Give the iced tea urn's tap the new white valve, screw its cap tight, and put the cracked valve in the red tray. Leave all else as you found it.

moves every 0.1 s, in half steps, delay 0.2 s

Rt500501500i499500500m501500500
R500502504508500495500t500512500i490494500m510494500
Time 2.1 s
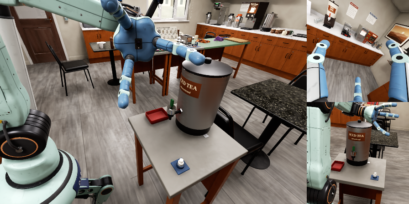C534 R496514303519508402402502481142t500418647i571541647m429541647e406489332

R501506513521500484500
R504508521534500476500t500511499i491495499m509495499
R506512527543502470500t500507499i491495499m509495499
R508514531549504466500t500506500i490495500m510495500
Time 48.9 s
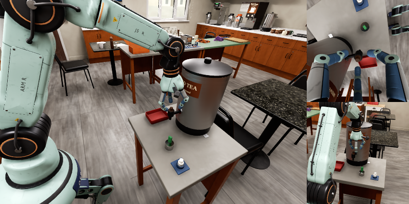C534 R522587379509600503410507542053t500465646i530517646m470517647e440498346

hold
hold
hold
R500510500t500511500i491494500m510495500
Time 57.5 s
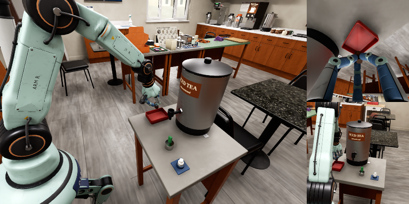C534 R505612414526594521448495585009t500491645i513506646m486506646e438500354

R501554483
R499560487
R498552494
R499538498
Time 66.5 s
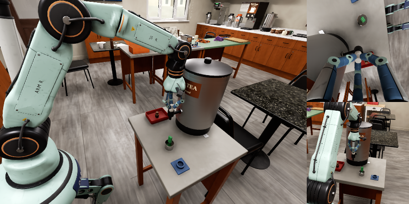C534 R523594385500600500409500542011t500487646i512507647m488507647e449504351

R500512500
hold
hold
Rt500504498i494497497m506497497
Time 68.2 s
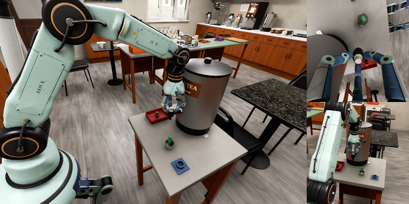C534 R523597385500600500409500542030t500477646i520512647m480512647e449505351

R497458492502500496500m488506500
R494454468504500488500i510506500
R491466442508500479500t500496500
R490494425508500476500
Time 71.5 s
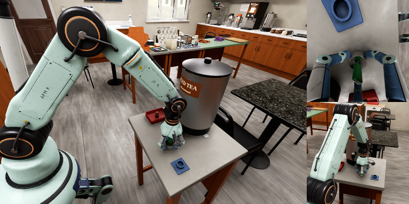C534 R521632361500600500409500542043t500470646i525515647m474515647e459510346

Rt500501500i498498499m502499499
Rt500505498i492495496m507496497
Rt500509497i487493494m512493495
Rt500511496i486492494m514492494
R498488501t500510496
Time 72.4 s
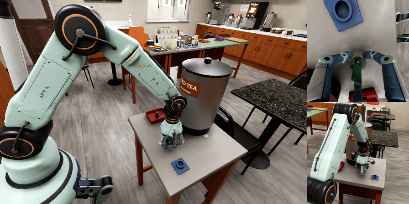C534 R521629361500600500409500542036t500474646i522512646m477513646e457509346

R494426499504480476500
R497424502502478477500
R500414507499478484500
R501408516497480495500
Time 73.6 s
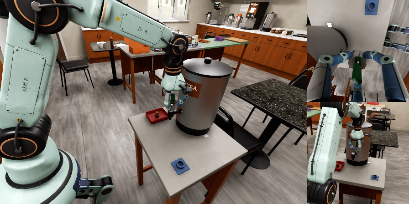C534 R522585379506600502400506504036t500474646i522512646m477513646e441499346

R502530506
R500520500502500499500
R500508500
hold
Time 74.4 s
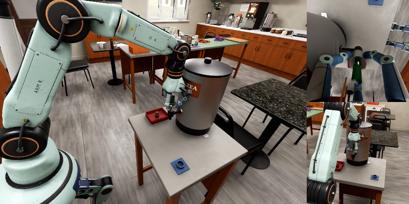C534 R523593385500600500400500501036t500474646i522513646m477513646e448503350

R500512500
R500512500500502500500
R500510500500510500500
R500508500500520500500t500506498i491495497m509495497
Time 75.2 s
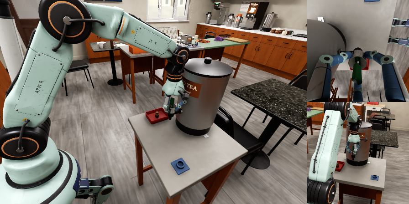C534 R522597385500600500402500519036t500474646i522513647m477513647e448504351

R500502500503560501500
R502502499502562499500
R502500499500550500500i489495496
R502500499500524500500t500508497i488494495m511492495
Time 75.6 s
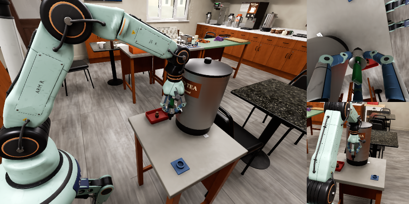C534 R522597385500600500415500552036t500474646i522513647m477513646e449504351

R502500499500506500500i487493494m512492494
Rt500509497i486493494m513491494
hold
R499500498503512493500t500508497i487494495m511492495
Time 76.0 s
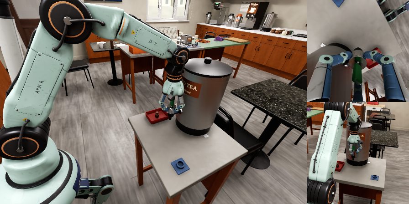C534 R522597385500600500429500571036t500474646i522513646m477513646e449504351

R499500498507536486500t500507497i488494495
R497500499512556478500i489494496m510493496
R497500499517564475500t500506498
R497498499523570473500i490495497m510493496
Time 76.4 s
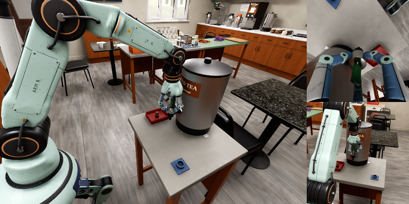C534 R522597385507600503443502582036t500474646i521513646m477513646e446502350

R497498499529576474500i491495497
R497500499532584480500m511494495
R500500500535592495500
R502500499535596506500
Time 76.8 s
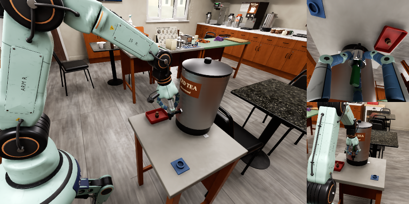C534 R522597385531595510503489599037t500474646i522513646m476514647e435496345

R502500499535598511500
R500498500537598510500t500505498i488497496m509492495
R501500502537598510500
R501500502536596508500t500503500i491498497m506492497
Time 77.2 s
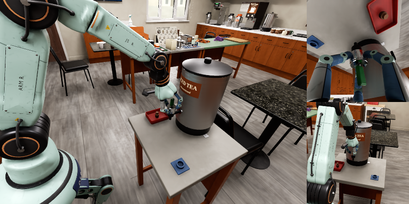C534 R522597385532594510568470566037t500474645i523513647m477515647e434496345

R500500500536596508500t500503500i491497497
R500502500537598510500t500505499i490496496m507493497
R500502500538600511500
R500500500538598511500t500506498i488495495m508494497
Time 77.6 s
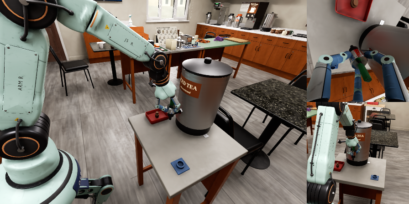C534 R522597385533594510594467506038t500473646i523514647m477513646e434496344

R500500500537596510500i488495495
R500498500537596510500m508495497
R500498500537598510500
R500498500529578508500
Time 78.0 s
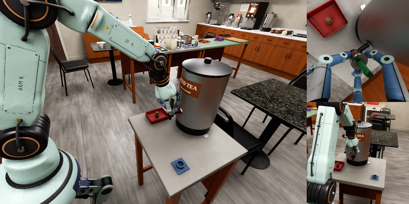C534 R522597385532594511573482434037t500473646i524513647m477513646e434496344

R500498500514538503500i489498496m506496499
Rt500504499i490498496m504497499
Ri489498496
R501500502502500499500t500505498i488497495m506496498
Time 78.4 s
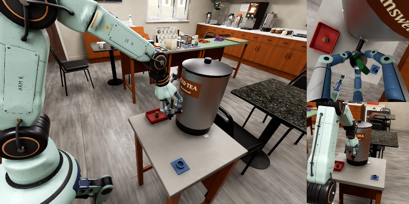C534 R522597385532594510537497407037t500473646i524513647m478513645e434496344

Rt500503499i494498498m503498499
R500500500t500499500i501500500m501500500
Rt500497500i503501500m499501500
Rt500495500i504502500m497502500
Rt500495500i504502500m496502500
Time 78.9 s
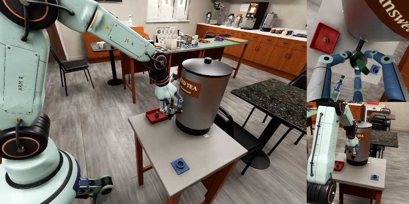C534 R522597385532594510537497407039t500473646i524514647m476513645e434496345

Rt500498500
Rt500499500i503502499
Rm499501501
R500500500492478498500t500499500i501501499m499501501
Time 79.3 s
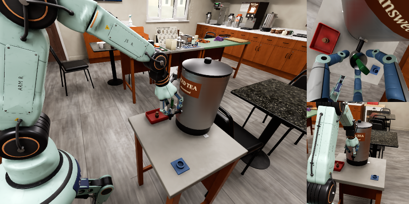C534 R522597385533594511537498407048t500468646i528516648m473516645e434496344

R500500500477440493500
R500500500467414490500i499500500
R500500500465404489500
R500500500466404491500
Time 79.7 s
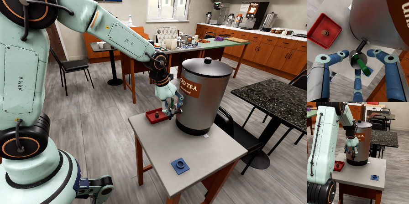C534 R522597385533594510562487423051t500467646i530517647m471517646e434496344

R500500500466404491500
R500500500465404489500
R500500500465402489500
R500500500465404489500
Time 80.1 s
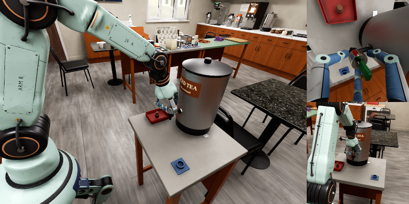C534 R522597385532594510594469488050t500467646i529517647m471517646e434496345

R500500500466406488500
R500500500466406488500
R500500500465406489500
R500500500465404489500
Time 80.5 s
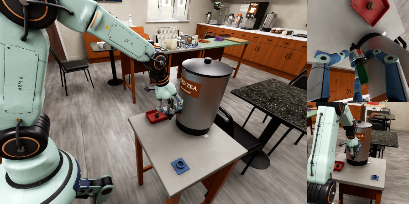C534 R522597385533594511573468560050t500467646i529517647m471517646e434496344

R500500500465404489500
R500500500465404489500
R500500500465406489500
R500500500465406489500
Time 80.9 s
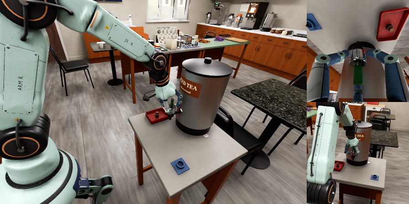C534 R522597385533594511501489599050t500467646i529517647m471517646e434496344

R500500500465406489500
R500500500465404489500
R500500500466404491500
R500500500465404489500
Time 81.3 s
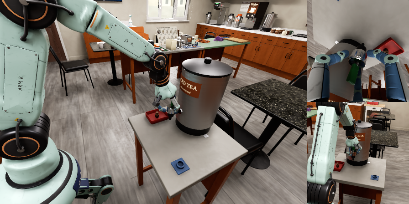C534 R522597385533594510443511581050t500467646i529517647m471517646e434496344

R500500500466404488500
R500500500465404489500
R500500500465406489500
R500500500473426491500
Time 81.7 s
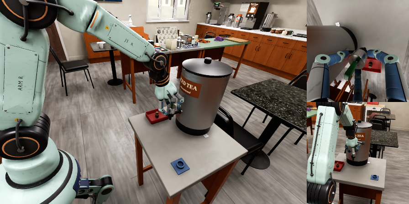C534 R522597385533594511406530517050t500467646i529517647m471517646e434496344

R500500500488464496500
hold
R500500500500500500500
hold
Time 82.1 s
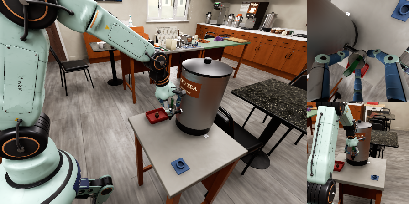C534 R522597385533594511410534472050t500467646i529517647m471517646e434496344

Rt500504500i496497500m504498500
hold
Rt500504500i496497500m504498500
Rt500504500i496498500m504498500
Rt500499500i496498500m504498500
Ri498499500m504498500
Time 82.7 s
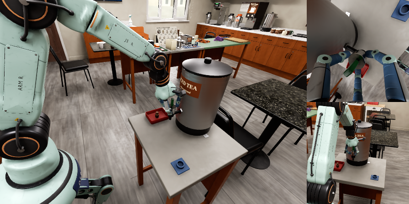C534 R522597385533594511410534472041t500471646i525514647m476514646e434496344

Rt500503499i496498499m503498499
Rt500507498i492496497m507496497
Rt500509498i489494496m509494496
hold
R500500500508520502500i490495496m509495496
R500500500520560506500
R500500500530586509500
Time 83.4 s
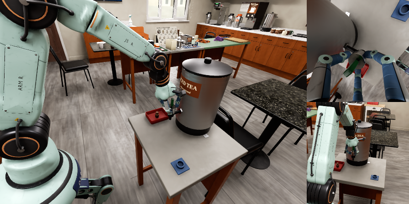C534 R522597385532594511410534474038t500472646i523513647m477513646e434496344

R500502500535594511500t500506498i492497497m507495497
R500502500537596510500t500504498i493499498m506496497
R501500502535596511500t500505498i492499498m507495497
R501502502535596511500t500506498i491499498m508494496
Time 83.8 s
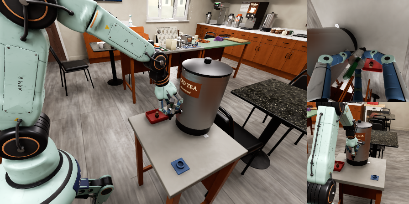C534 R522597385533594510412526540038t500472646i523511645m477514646e434496344

R501502502535596511500i490499498m510493496
R501502502537598510500
R503500501537596510500m509493496
R503500501535596511500
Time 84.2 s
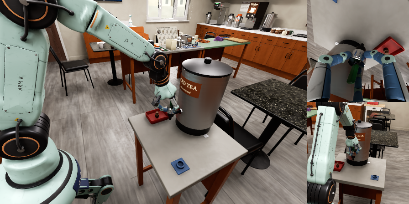C534 R522597385532594510461504592037t500473646i523512646m477515647e434496345

R502500499535596511500
R500498500537596510500i489499497
R500498500537596510500
R500498500534596509500
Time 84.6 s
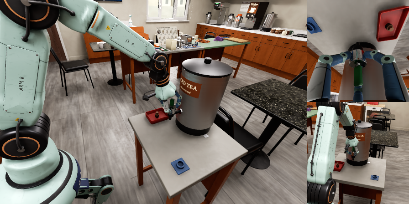C534 R522597385532594510532479592037t500474645i523513646m477515647e434496345

R500500500534596509500
R500500500537596510500i491495496m510492495
R502502499537596510500
R502502499535596511500
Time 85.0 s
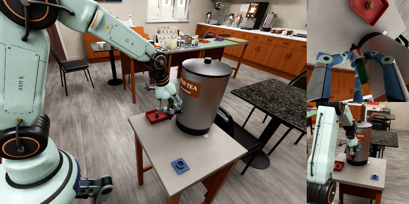C534 R522597385532594510589466531037t500474645i522515647m477515646e434496345

R500502500535596511500
R500502500534596509500i489496496m507493497
R500500500536596508500
R500500500536596508500
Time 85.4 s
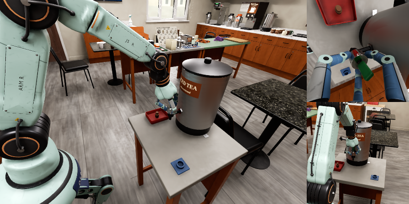C534 R522597385532594510590474465037t500473646i524514647m479514645e434496345

R500498500537594510500m506495498
R499498503529574508500
R499500503514538503500
hold
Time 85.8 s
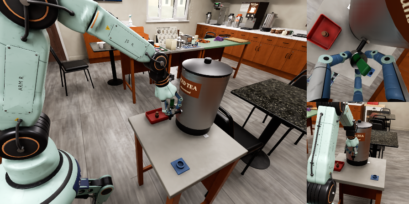C534 R522597384532594511546494411037t500473646i524514647m479513645e434496345

Ri488495495
hold
Rt500503499i494498498m503498500
Rt500501500i500501500m501500500
Rt500498500i502501500m498501500
Rt500495500i504502500m497502500
Rt500495500m497501500
Rt500497500
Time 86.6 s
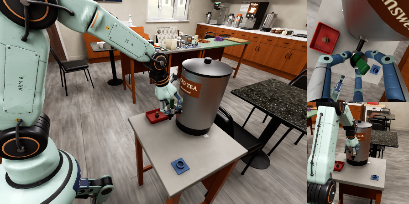C534 R522597385532594510537497407040t500472646i525515648m478515645e434496345

hold
Ri502501499m498500500
R500500500493478497500t500499500m497500501
R500500500479440492500i501500499m497501501
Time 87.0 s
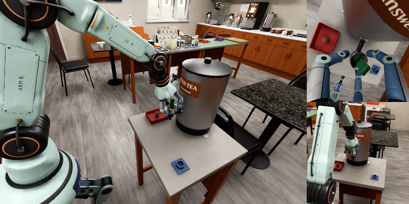C534 R522597385533594511537497407047t500468646i528517647m475516645e434496345

R500500500467414490500
R500500500465406489500
R500500500466404491500
R500500500465404489500
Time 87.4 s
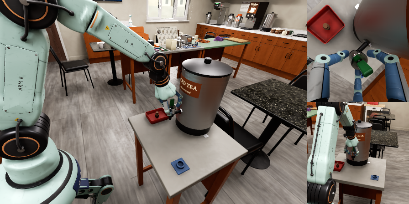C534 R522597385533594510574481436050t500467646i529517646m472517646e434496345

R502500499465404489500
R500500500465404489500
R500500500466406491500
R500500500465404489500
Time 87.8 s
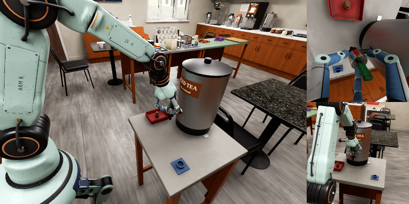C534 R522597385532594510594467508050t500467646i529517646m472517646e434496345

R500500500466404488500
R500500500466404488500
R500500500465404489500
R500500500465404489500
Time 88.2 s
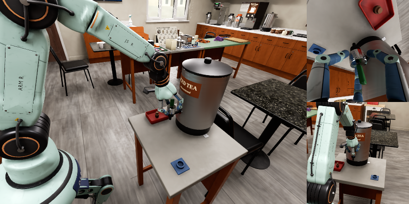C534 R522597385533594511560471574050t500467646i529517646m472517646e434496345

R500500500465406489500
R499500498465406489500
R500500500465404489500
R500500500465404489500
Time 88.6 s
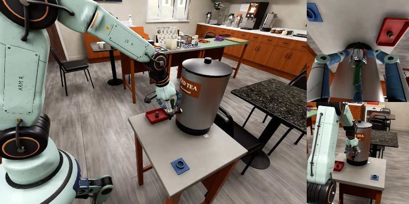C534 R522597385533594510492492599050t500467646i529517646m472517646e434496345

R500500500465404489500
R500500500466404488500
R500500500466406488500
R500500500465406489500
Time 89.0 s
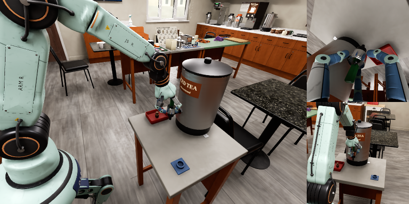C534 R522597385532594510428517568050t500467646i529517646m472517646e434496345

R500500500465404489500
R500500500465404489500
R500500500473424491500
R500500500488464496500
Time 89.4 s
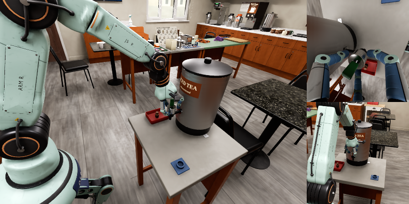C534 R522597385533594510407534489050t500467646i529517646m472517646e434496345

hold
hold
Rt500504500i496498500m503498500
hold
Ri496498500m503498500
